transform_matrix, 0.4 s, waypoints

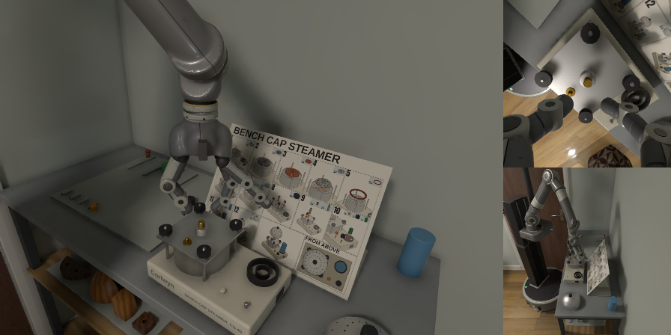R 495 -41 996, -2 -4 -100, 93 -36 0, 34, tips 0 -30 176, 30 122 160, 0 28 178, -30 125 157. Base. Camera 282 -511 1342, 51 73 -45, 84 -54 7
matrix: 0.364 0.931 -0.020 0.495 0.930 -0.365 -0.042 -0.041 -0.046 -0.003 -0.999 0.996; gripper: 0.034; thumb: 0.000 -0.030 0.176; index: 0.030 0.122 0.160; middle: 0.000 0.028 0.178; ring: -0.030 0.125 0.157
base: 0.000 0.000 0.000

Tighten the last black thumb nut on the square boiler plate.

matrix: -0.316 0.949 0.013 0.501 0.947 0.316 -0.055 -0.026 -0.056 -0.005 -0.998 0.997; gripper: 0.035; index: 0.030 0.126 0.155; ring: -0.030 0.124 0.157
